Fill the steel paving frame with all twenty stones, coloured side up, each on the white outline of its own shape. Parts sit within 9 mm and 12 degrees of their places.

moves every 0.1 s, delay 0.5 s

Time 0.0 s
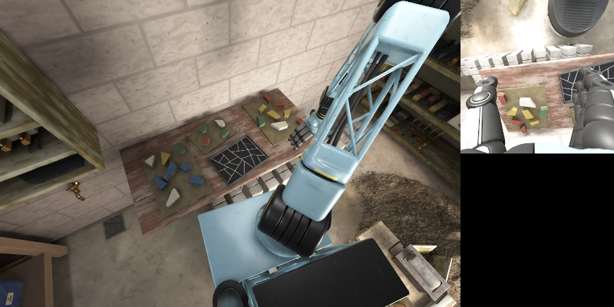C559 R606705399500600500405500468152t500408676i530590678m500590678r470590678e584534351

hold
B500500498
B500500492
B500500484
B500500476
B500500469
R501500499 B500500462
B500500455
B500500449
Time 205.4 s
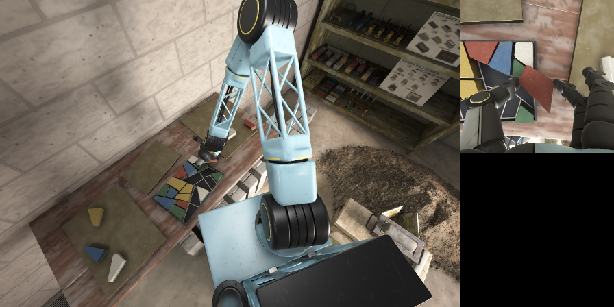C559 R466732382472593524559497580061t500455676i530595676m500540678r470595676e524560383

hold
hold
hold
R501501500501499500500
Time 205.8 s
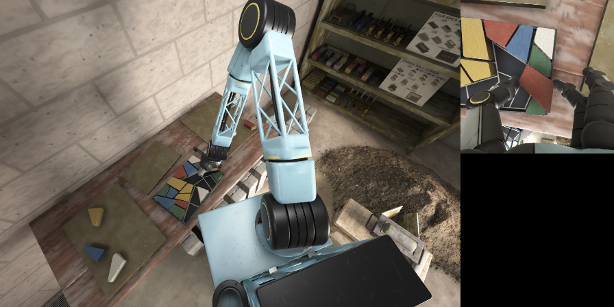C559 R467735371470593521552497585061t500455676i530595676m500540678r470595676e525565386

R502503500502499499500
R502506500502500499500
R500508500502500500500
R500511500502500500500
R501513500503500500500
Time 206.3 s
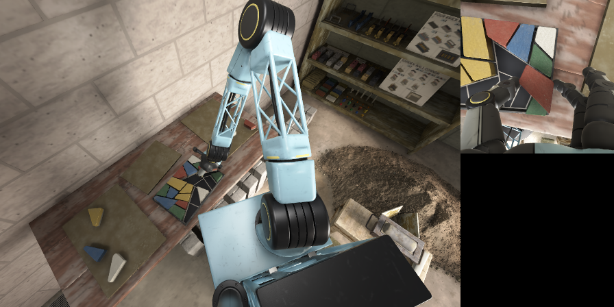C559 R467735371470593521552498585061t500455676i530595676m500540678r470595676e524565386

R501513500504500501500
R501513499505500502500
R501511499504500501500
R500508498503500501500
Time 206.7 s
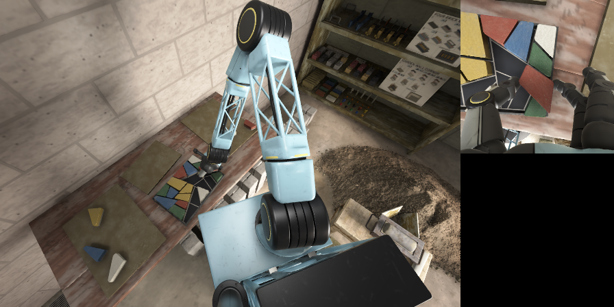C559 R468738372471593523552495586061t500455676i530595676m500540678r470595676e523569388

R499504499
R501501500501500500500
hold
hold
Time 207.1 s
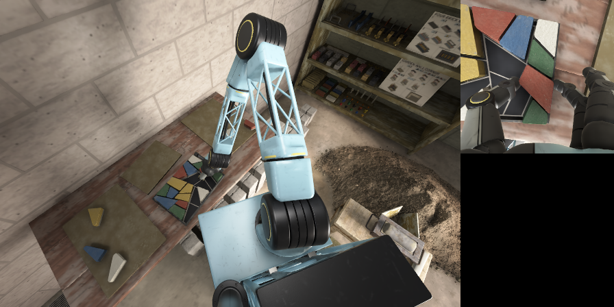C559 R468744372469591528551491585061t500455676i530595676m500540678r470595676e523578392

hold
hold
R500500500t500508499m500487498
Rt500501500m500499500
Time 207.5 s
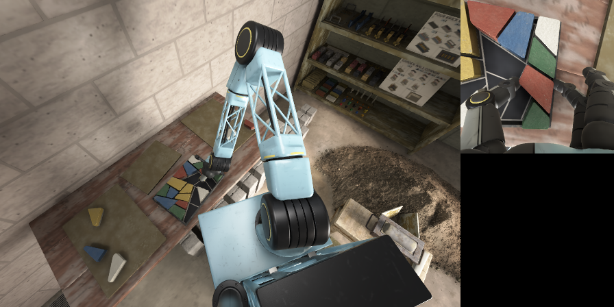C559 R468746371469590531551489585061t500455676i530595676m500540678r470595676e522583393

Rt500499500m500501500
Rt500499500
Rt500499500
Rt500498500m500500499
Rt500495500m500503500
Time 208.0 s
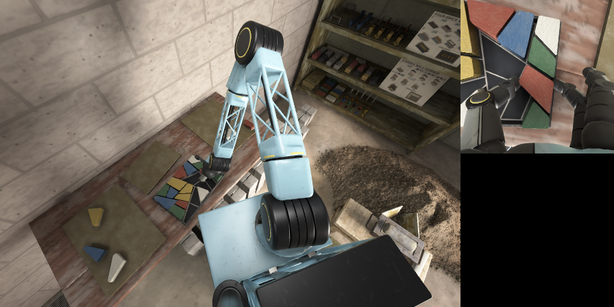C559 R468746371469590531551489585061t500455676i530595676m500540678r470595676e522583394

Rt500495500m500503500
Rt500497500i500502499m500503500r500502499
Rt500500499i500515492r500515492
Rt500501500i500517491r500517491
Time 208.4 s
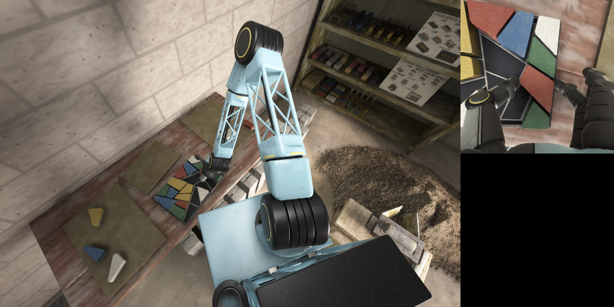C559 R468746371469590531551489585066t500454676i530595676m500543679r470595676e522583394

Ri500516490r500516490
Ri500515489r500515489
Ri500513490r500512491
Rr500508493
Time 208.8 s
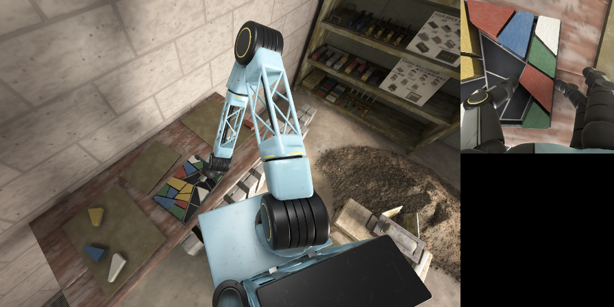C559 R468746371469590531551489585072t500450676i530595676m500546678r470596676e522583394

R500495500t500498500i500504496m500504500
R500486500r500501499
R502474504500497499500i500501499m500503500r500503497e518473491
R505464511499493498500r500503497e537461487
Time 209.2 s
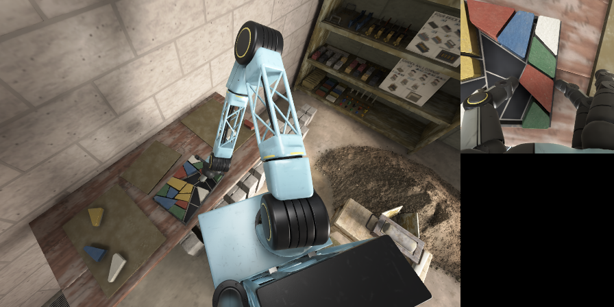C559 R468746371469590531551489585073t500450676i530613666m500547678r470613666e522583394

R511466523497488496500r500505496e544457483
R516476535495482495500r500503497e536459480
R518486543495479494500e514462478
R520493549496477492500r500505496e487468479
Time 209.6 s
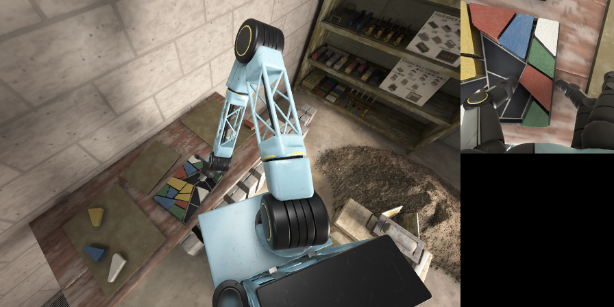C559 R468744371469590531551489585077t500449676i530623658m500549678r470620661e522580392

R522497552496476491500r500505496
R523499555497476490500
R524500556498476490500
R524500555499475490500
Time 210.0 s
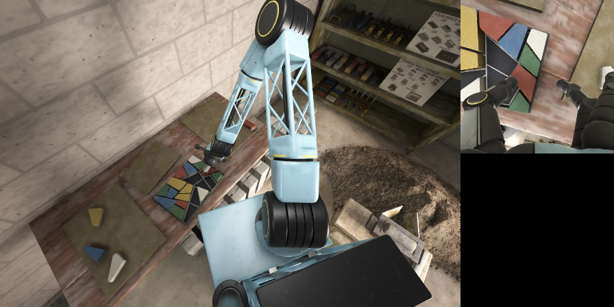C559 R472731380469593522535489593078t500448676i530625657m500550678r470621660e537563386

R524502554500475489500
R523505552502475489500
R520507547503477490500
R516509537503481492500
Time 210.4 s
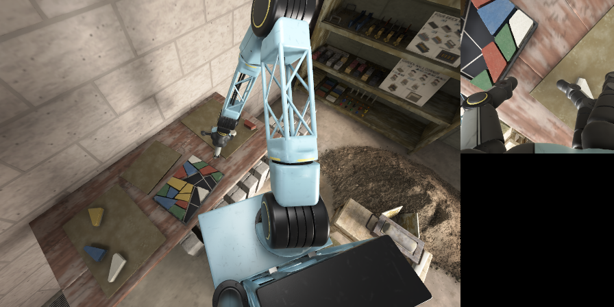C559 R481729402476597507500493600078t500448676i530625657m500550678r470623658e529553379

R512510527502485494500
R506508515502491496500
R502505506502496498500
R500502501
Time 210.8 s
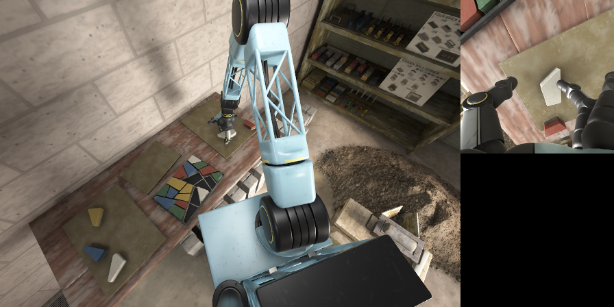C559 R490729422487599500466496594078t500448676i530625657m500550678r470624657e517557379

hold
hold
hold
hold
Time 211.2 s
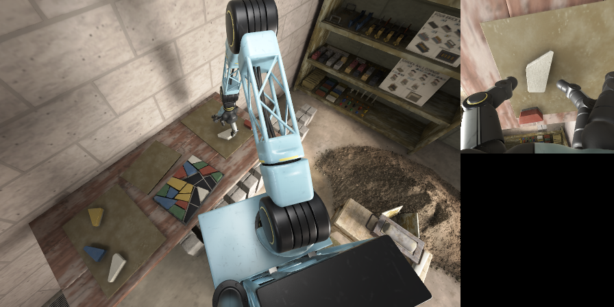C559 R497733438498600501441498581078t500448676i530625657m500550678r470624657e514564383

R501506500t500502500m500498500
R501513500t500505500m500495500
R500518500
R500519501t500505500m500495500
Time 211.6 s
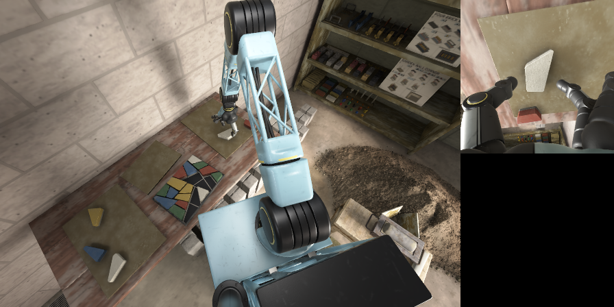C559 R497734438498600502440498580078t500448676i530625657m500550678r470624657e513564383

R500516501501499499500t500505500m500495500
R500512500t500505500m500495500
R500506499t500505500m500495500
R501502499t500505500m500495500
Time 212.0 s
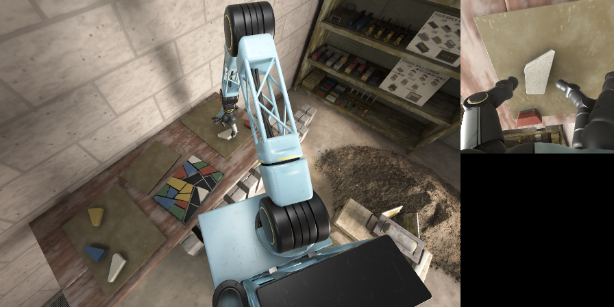C559 R497737438498600502440498580073t500451676i530625657m500547678r470624657e513566384

Rt500505500m500495500
R500500500t500506500m500495500
Rt500506500m500495500
Rt500501500m500499500
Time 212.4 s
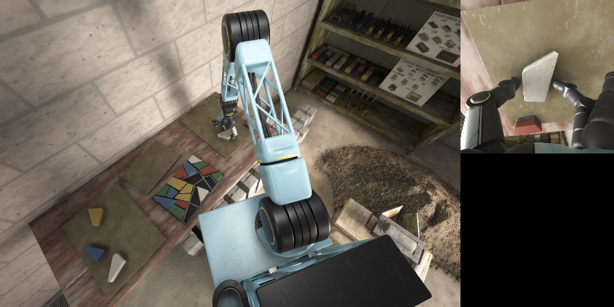C559 R497743439499600502440498580064t500455676i530625657m500542678r470624657e511572386

Rt500506499i500498502m500491498r500499501
Rt500512497i500493506m500481495r500495504
Rt500517495i500493506m500475492r500492507
Ri500492506m500476493r500493506
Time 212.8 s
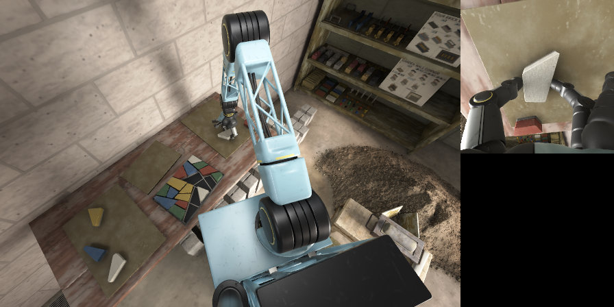C559 R498744438499600503440497580052t500461676i530625657m500537678r470624657e511572387

R500498500t500517496i500492506m500475493r500492506
R500492500i500492506r500491506
R500484500i500492505r500493505
R499474498i500492505r500492505
R497469495i500492505r500492505
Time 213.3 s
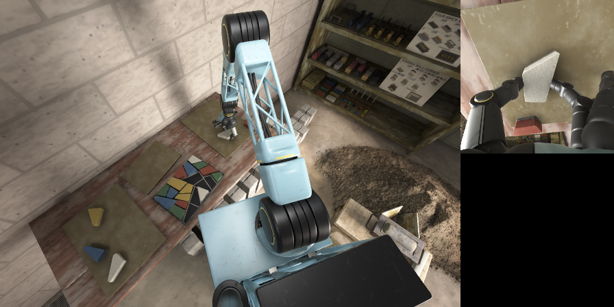C559 R498744438499600502440497580049t500463676i530619662m500535678r470620661e511572387

R491474486i500492505r500495503
R484483474499501500500r500496502
R476492463
R470496455i500499500r500497501
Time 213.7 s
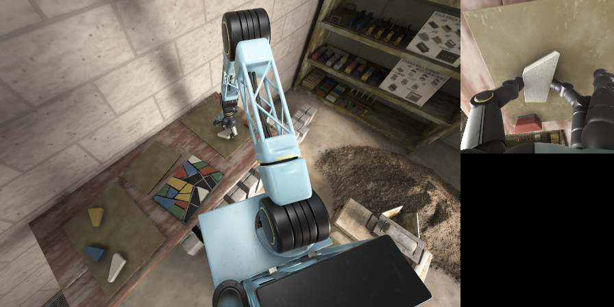C559 R498741438499600502440497580049t500463676i530610669m500535678r470610668e511569385

R468499449r500497501
R467499449500501500500i500499500r500496502
R467499449i500497501r500495502
R467498449
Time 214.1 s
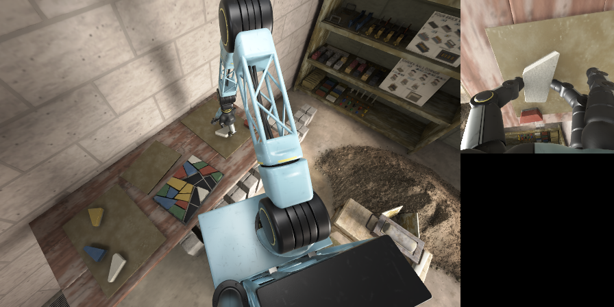C559 R494731432499600502440497580049t500463676i530600674m500535678r470603673e509560379

R468499449499500500500i500497501
R468499449
R468499449
R468500450
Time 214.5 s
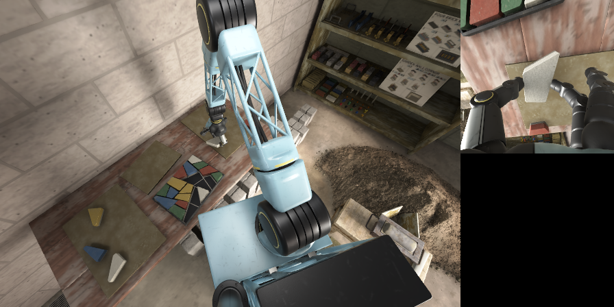C559 R480730411499600503441497581049t500463676i530599675m500535678r470599675e497554371

R469503452499501500500
R472505456
R478506464
R484506474
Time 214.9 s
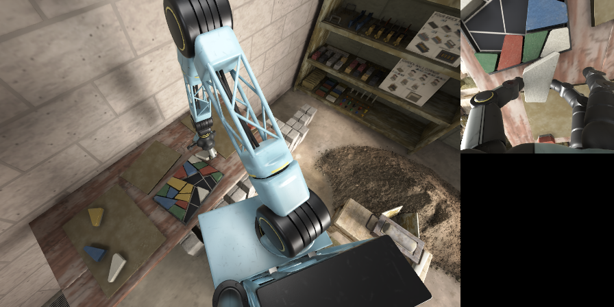C559 R466730389499600502442498581049t500463676i530595676m500535678r470594676e483551360

R490505485
R496503493
R499501498
hold
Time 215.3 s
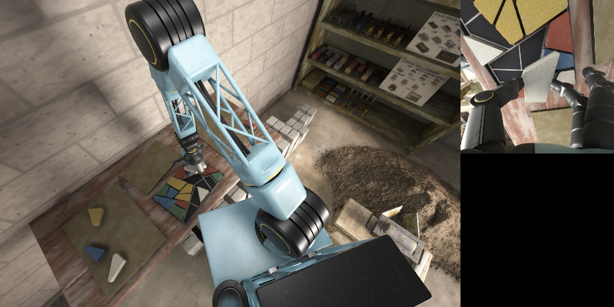C559 R453732368499600502442498582049t500463676i530595676m500535678r470594676e469550348

hold
hold
hold
R500500500500500501500
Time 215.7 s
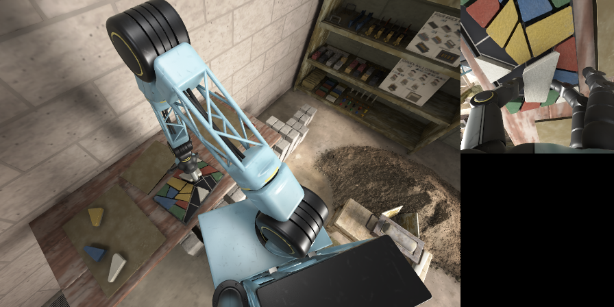C559 R448734360499600501442498582049t500463676i530595676m500535678r470594676e463552343

R500501500
R501503500500500501500
R500505500
R501506500
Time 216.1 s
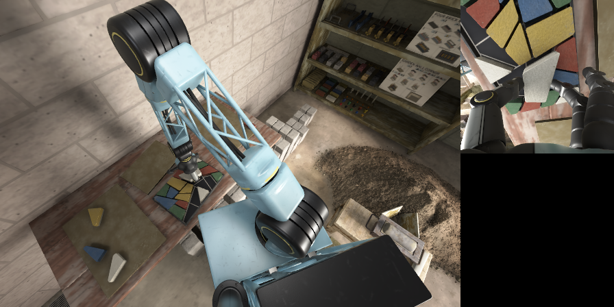C559 R448734360499600501442498582049t500463676i530595676m500535678r470594676e463552344

R501506500501500501500
R501506500502500502500
R501506499504500504500
R501506498505500505500
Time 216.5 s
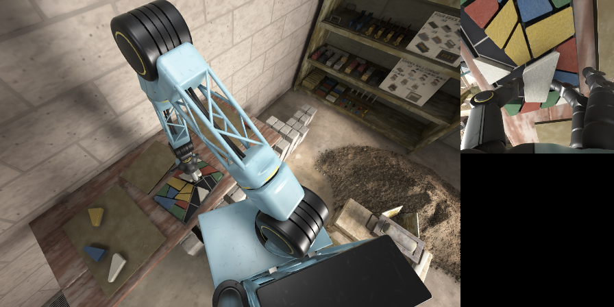C559 R448736360498600501442498582049t500463676i530595676m500535678r470594676e464553345

R502505498505500504500
R501504499505500503500
R501503499504500503500
hold
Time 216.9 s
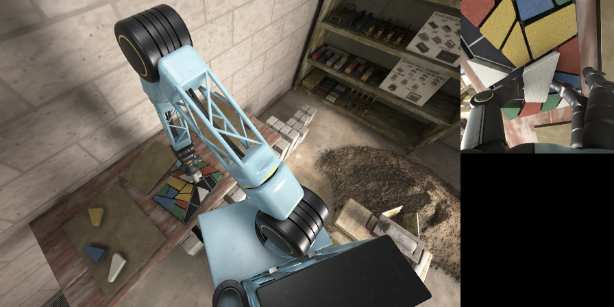C559 R448739361496600503442496582049t500463676i530595676m500535678r470594676e464556347

R501500500501500501500
hold
hold
hold
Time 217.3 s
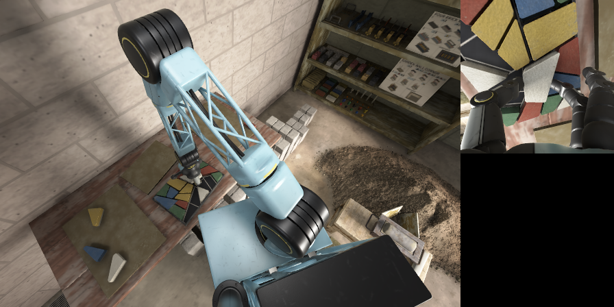C559 R448742360490599511443486581049t500463676i530595676m500535678r470594676e463558349

hold
R500500500t500508498m500487497
Rt500499500m500499500
Rm500501500
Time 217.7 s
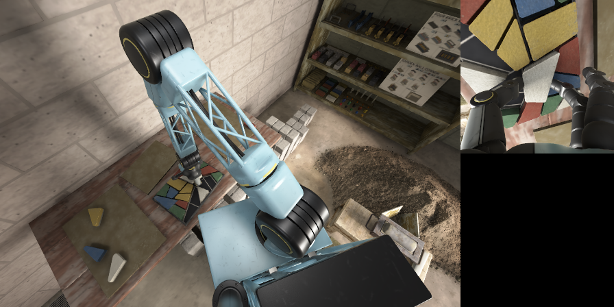C559 R449742360489599512443484580049t500463676i530595676m500535678r470594676e463559350

hold
Rt500500499
Rt500498500i500504498m500502500r500504498
Rt500496500i500515492m500505500r500516492
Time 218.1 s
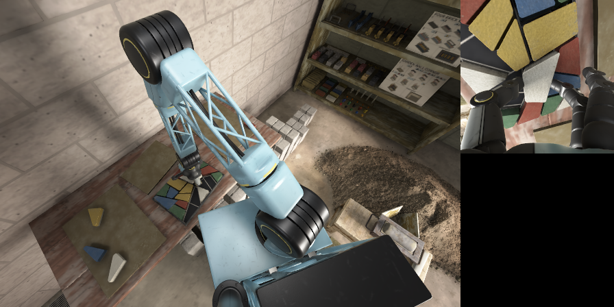C559 R449742360489599512443484580049t500463676i530595676m500535678r470594676e463559350

Rt500496500i500520489m500504500r500520489
Ri500519488r500518488
Ri500515489r500513490
Ri500510492r500510492
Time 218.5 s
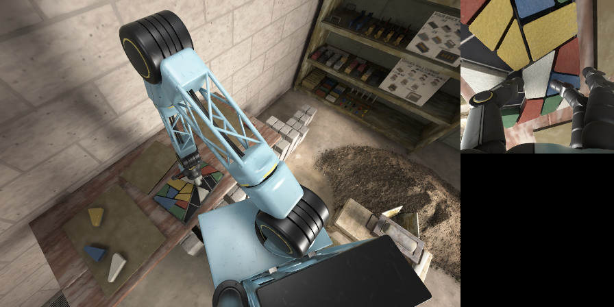C559 R448742360489599512443484580051t500461676i530595676m500536678r470595676e463559350

Ri500506495r500507494
hold
hold
R500492500t500497500i500501499m500504500r500501499
